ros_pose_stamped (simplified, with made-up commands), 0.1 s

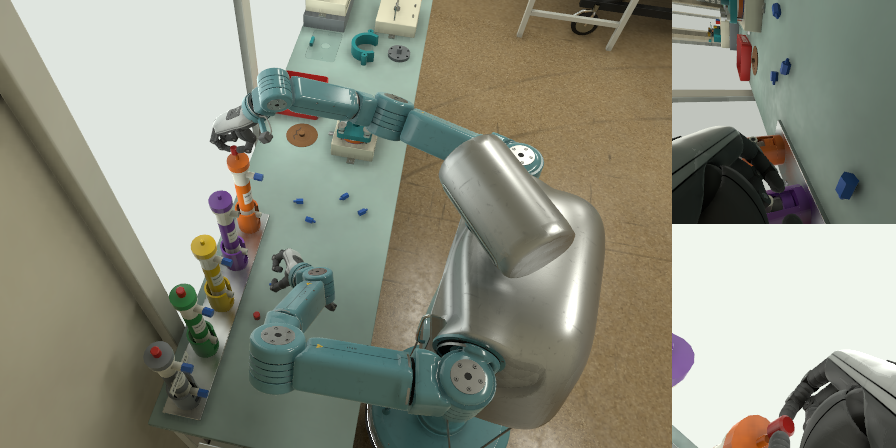R 689 -128 309, 0 1 -100, 99 17 0, 4, tips 17 34 107, 18 59 109, 7 45 63. L 543 24 70, 64 24 -73, -34 94 0, 14, tips 18 -27 107, 17 -68 108, 6 -44 74. Base. Camera 194 563 1254, 18 -52 -83, -93 -36 3
right_pose: {position: {x: 0.6891, y: -0.1284, z: 0.3094}, orientation: {x: -0.644, y: -0.765, z: -0.003, w: 0.000}}
right_gripper: {position: 0.0035}
right_thumb: {thumb_x: 0.0166, thumb_y: 0.0336, thumb_z: 0.1066}
right_index: {index_x: 0.0185, index_y: 0.0594, index_z: 0.1087}
right_middle: {middle_x: 0.0066, middle_y: 0.0449, middle_z: 0.0627}
left_pose: {position: {x: 0.5434, y: 0.0237, z: 0.0699}, orientation: {x: -0.162, y: 0.916, z: 0.065, w: 0.362}}
left_gripper: {position: 0.0139}
left_thumb: {thumb_x: 0.0175, thumb_y: -0.0267, thumb_z: 0.1065}
left_index: {index_x: 0.0173, index_y: -0.0676, index_z: 0.1082}
left_middle: {middle_x: 0.0062, middle_y: -0.0435, middle_z: 0.0743}
base: {forward: 0.0000, left: 0.0000, turn_left: 0.000}

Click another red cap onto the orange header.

right_pose: {position: {x: 0.6891, y: -0.1285, z: 0.3092}, orientation: {x: -0.644, y: -0.765, z: -0.003, w: 0.000}}
right_gripper: {position: 0.0000}
right_thumb: {thumb_x: 0.0206, thumb_y: 0.0574, thumb_z: 0.0896}
right_index: {index_x: 0.0239, index_y: 0.0355, index_z: 0.0912}
right_middle: {middle_x: 0.0066, middle_y: 0.0450, middle_z: 0.0626}
left_pose: {position: {x: 0.5495, y: 0.0196, z: 0.0342}, orientation: {x: -0.123, y: 0.917, z: 0.049, w: 0.377}}
left_gripper: {position: 0.0140}
left_thumb: {thumb_x: 0.0172, thumb_y: -0.0261, thumb_z: 0.1065}
left_index: {index_x: 0.0170, index_y: -0.0682, index_z: 0.1081}
left_middle: {middle_x: 0.0063, middle_y: -0.0436, middle_z: 0.0744}
